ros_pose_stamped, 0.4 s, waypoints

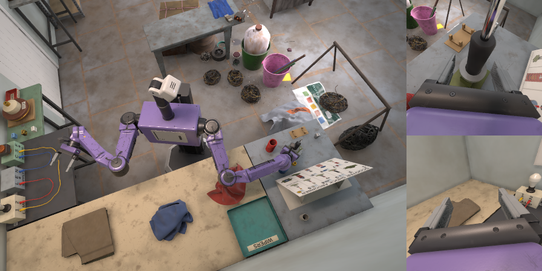R 385 -561 319, 97 -24 -10, -24 -97 4, 94. L 61 764 80, -69 51 -52, 60 80 0, 74. Base. Camera 638 352 1488, -40 -12 -91, -12 99 -8
right_pose: {position: {x: 0.3851, y: -0.5608, z: 0.3188}, orientation: {x: 0.736, y: -0.078, z: 0.666, w: 0.095}}
right_gripper: {position: 0.0940}
left_pose: {position: {x: 0.0613, y: 0.7639, z: 0.0801}, orientation: {x: -0.273, y: -0.828, z: -0.154, w: 0.465}}
left_gripper: {position: 0.0743}
base: {forward: 0.0000, left: 0.0000, turn_left: 0.000}

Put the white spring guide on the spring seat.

right_pose: {position: {x: 0.3852, y: -0.5610, z: 0.3186}, orientation: {x: 0.736, y: -0.078, z: 0.666, w: 0.095}}
left_pose: {position: {x: 0.1152, y: 0.7359, z: 0.1234}, orientation: {x: -0.274, y: -0.826, z: -0.154, w: 0.468}}
left_gripper: {position: 0.0562}
